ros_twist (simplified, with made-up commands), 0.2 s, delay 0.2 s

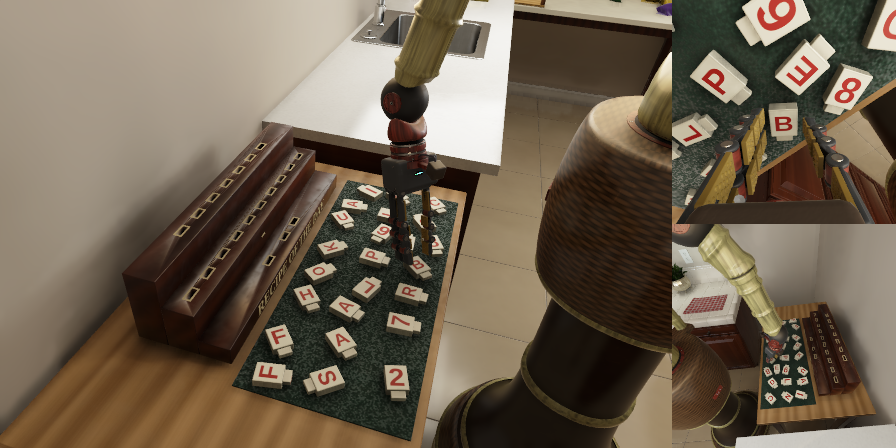R 360 267 48, -31 14 -94, -42 -91 0, 42. Camera 76 970 645, 45 -67 -60, -81 -59 5

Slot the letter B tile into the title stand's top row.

twist: {linear: {x: 0.003, y: -0.003, z: -0.008}, angular: {x: 0.00, y: 0.00, z: 0.00}}
gripper: {position: 0.025}
